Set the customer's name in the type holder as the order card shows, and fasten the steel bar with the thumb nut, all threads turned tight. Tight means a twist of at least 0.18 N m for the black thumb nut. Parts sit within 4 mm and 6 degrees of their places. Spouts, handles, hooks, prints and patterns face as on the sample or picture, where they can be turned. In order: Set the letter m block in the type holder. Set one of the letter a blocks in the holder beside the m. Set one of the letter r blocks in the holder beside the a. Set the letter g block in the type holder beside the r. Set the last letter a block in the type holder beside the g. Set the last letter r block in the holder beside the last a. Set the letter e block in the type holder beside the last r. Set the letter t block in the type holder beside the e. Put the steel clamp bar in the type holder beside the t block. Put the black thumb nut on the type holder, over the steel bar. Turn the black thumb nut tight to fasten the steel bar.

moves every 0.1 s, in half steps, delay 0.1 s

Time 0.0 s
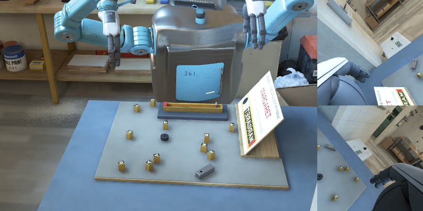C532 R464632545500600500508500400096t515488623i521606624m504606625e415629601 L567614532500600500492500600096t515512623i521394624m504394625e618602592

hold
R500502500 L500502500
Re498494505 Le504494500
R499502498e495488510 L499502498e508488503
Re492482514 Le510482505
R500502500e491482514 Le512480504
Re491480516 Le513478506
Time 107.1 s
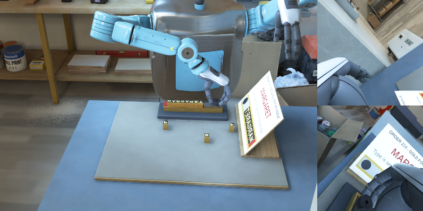C532 R548683555500600500595500469019t515529624i524564626m506562625e457612571 L586614514500600500492500600096t515512623i521394624m504394625e623600589

R500502500500570500500e517512489
R500502500500578500500e527520481
R500500500500596500500
R501500502500610500500e590476495
R503500501500612500500t503515496m500494498
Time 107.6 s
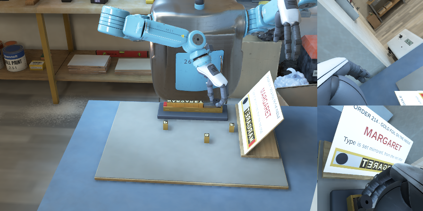C532 R548683556500600500538500408019t514529624i524564626m506562625e469611568 L586614514500600500492500600096t515512623i521394624m504394625e623600590

R503500501500604500500e604480507
R503500501500588500500
R503500501500564500500t502508498i499495499m500497499
R503500501500540500500t500501500i500499500m500499500
R503500501500514500500t500499500i500501500m500501500
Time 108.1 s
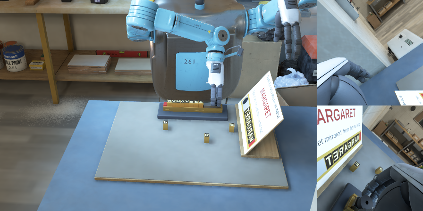C532 R548683556500600499473500404020t514528624i524564626m506563626e488609570 L586614514500600500492500600096t515512623i521394624m504394625e623600590

R503502501502488499500t501499500i500502500m500502500
R501502502502462499500t501498500i500503500
R500500500502436499500t501498500i500503500m500502500
R500500500501416502500t501494500i500507500m500507499e421504495
R497502499500400500500t501496500i500505499
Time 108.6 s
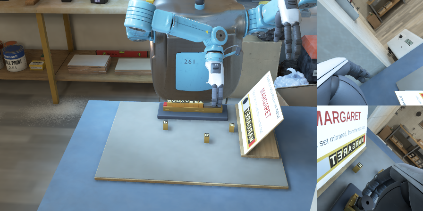C532 R548683556501600500503500400026t514525624i524567626m506565626e477610568 L586614514500600500492500600096t515512623i521394624m504394625e623600590

R497502499500394500500m501505500e394524499
R497500499500396500500
R500500500500400500500e429524506
R500500500502410499500e454514508
R501498497502420499500
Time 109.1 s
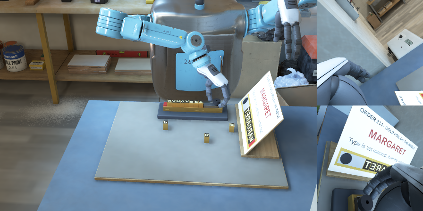C532 R548684556500600500582500443034t515522624i524572625m507572626e456615569 L586614514500600500492500600096t515512623i521394624m504394625e623600589

R501498497499426498500
R501502497499424498500
R501502497500428500500t500504500i500497500m500496500
R500500500500446500500t500506500i500492500m500494500
R501500502500466500500i500491500
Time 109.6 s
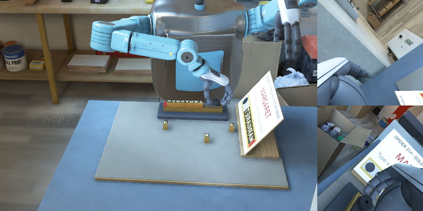C532 R548683555500600501600499509029t515525624i524569625m507569626e454629565 L586614513500600500492500600096t515512623i521394624m504394625e623600589

R500500500500482500500t500505500i500496500m500494500
R500500500t500499500i500499500m500498500
Rt500506498i499498499m500497498
Rt501511497i499495499m500496498
R500500500498504501500t501515496i499493498m499494497
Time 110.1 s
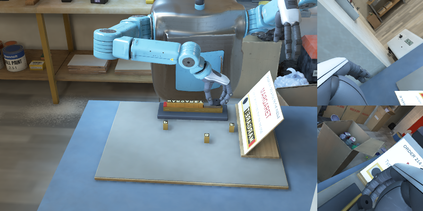C532 R548683555500600501599500517021t515528624i524564625m507563625e455631565 L586614514500600500492500600096t515512623i521394624m504394625e623600589

R500500500498514501500i499493498
R500500500500526500500t502514496i499492498m500494498
R500500500500548500500t502514496
R500500500500568500500
R500500500500576500500
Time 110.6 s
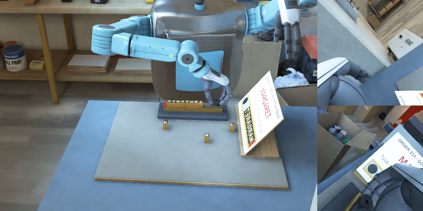C532 R548683555500600500599500483019t514529624i524564625m507563624e454622567 L586614514500600500492500600096t515512623i521394624m504394625e623600589

R501500502500576500500e514460509
R501500502500576500500e518506491
R501500502502590499500e534528478 Le500500500
R501500502502608499500
R503500501500618500500
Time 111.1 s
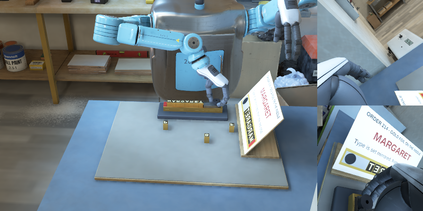C532 R548684556500600501565501424019t514529624i524563625m507563625e462620566 L586614513500600500492500600096t515512623i521394624m504394625e623600590

R503498501498618501500t504514496
R503498501498604501500e603484500
R503500501500588500500t504512497i499494498m499495498e590480510
R503498501500562500500t501505499i499498499m500498499
R503498501500538500500t500499500i500501500m500501500
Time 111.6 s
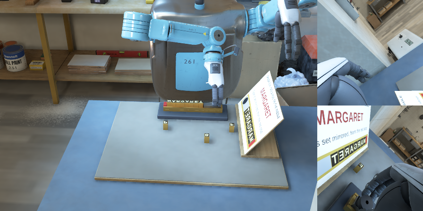C532 R548684556501600500479500402019t513529624i524563625m506563625e485615566 L586614514500600500492500600096t515512623i521394624m504394625e623600590

R503498501501510502500t500499500i500501500
R503500501501484502500t501498500i500502500m500502500
R500500500502454499500t501498500i500503500m500502500e461498498
R498500501502430499500t501495500i500506500m500506500
R497500499500408500500t501496500m500506500e409508497
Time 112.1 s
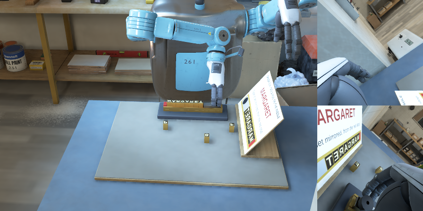C532 R548683556501600500492500400025t513526624i524566625m507566625e479615566 L586614514500600500492500600096t515512623i521394624m504394625e623600590

R499502498500394500500
R500502500500388500500t501499500
R497502499500388500500t501500500e412522511
R497500499502398499500
R501498497502410499500
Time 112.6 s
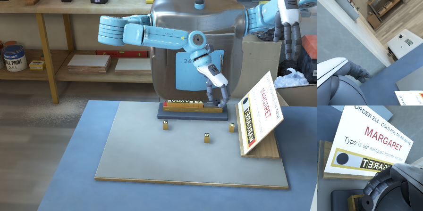C532 R548684556500600500583500444034t514522624i524571625m507571625e456621567 L586614513500600500492500600096t515512623i521394624m504394625e623600590

R501500497502418499500
R501500497500420500500
R501500497499422498500t501501500i499498500m500498500
R500500500499438498500t501507500i499496500m500493500
R500500500500458500500t500509500i500496500
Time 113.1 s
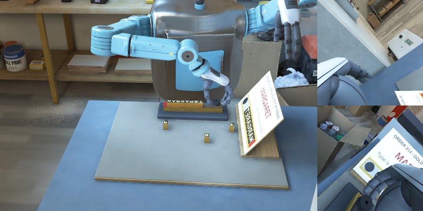C532 R548683555501600500600499505032t515523624i524570625m507571625e454632565 L586614514500600500492500600096t515512623i521394624m504394625e623600590

R501500502500480500500t500504500i500496500
R501500502500494500500t500500501i500496500m500496500
Rt500498500i500496500
Rt500503500i500499500m500499500
Rt501510497i499498499m500498498
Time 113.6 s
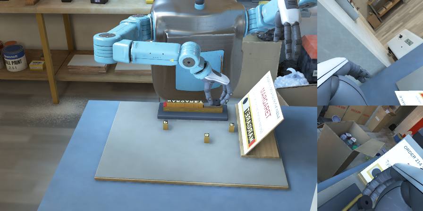C532 R548683555501600500598499518023t515526625i524565625m507564625e455634564 L586614514500600500492500600096t515512623i521394624m504394625e623600590

R497502499500510500500t501516496i499496499m499495498e495486504
R499502498500524500500t501516495i499494498m499494497
R500500500498546501500i499492498m500493498
R500500500498566501500t502514496
R500500500500576500500m500494498
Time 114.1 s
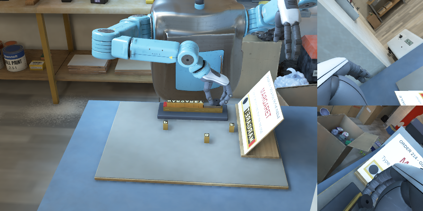C532 R548683555500600500600500494019t514530624i524565625m506563624e453626566 L586614514500600500492500600096t515512623i521394624m504394625e623600590

R500500500502580499500e512464508
R501500502502580499500e520492496
R501500502500588500500
R500500500500598500500
R503498501500606500500
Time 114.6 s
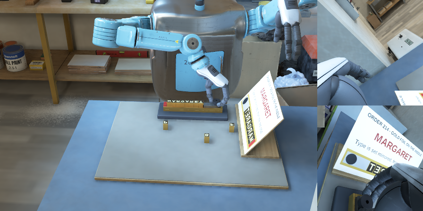C532 R548684556500600500561500421019t514530624i524565625m506563625e461620566 L586614514500600500492500600096t515512623i521394624m504394625e622601589

R503500501500614500500
R503500501500608500500e610480500
R503498501500594500500
R503498501500572500500t502507498i499496499m500497499
R502500499500548500500t501500500i500500499m500499500
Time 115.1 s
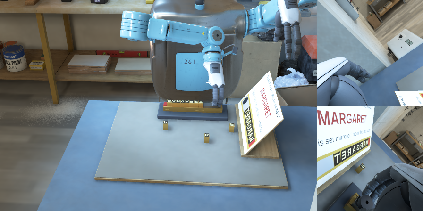C532 R548683556500600500483500401019t513530624i524565625m506563625e484616566 L586614514500600500492500600096t515512623i521394624m504394625e623600590

R502500499500518500500t500499500i500501500m500501500
R503498501500490500500t501499500i500502500m500502500
R500500500502462499500t501499500i500503501m500503500
R500500500502436499500t501498500i500503500m500503500e444498499
R500500500503412501500t501495500i500504500m500506500
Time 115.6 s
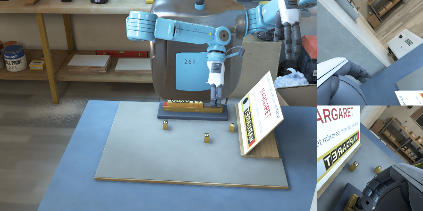C532 R548683556501600500488500401025t514527624i524567625m506566625e480616565 L586614514500600500492500600096t515512623i521394624m504394625e623600590

R499500498500394500500t501495500e396518498
R497502499500388500500t501497500
R497502499500392500500i500501500e407528509
R500500500502400499500i500501500e432518512
R501500497502410499500
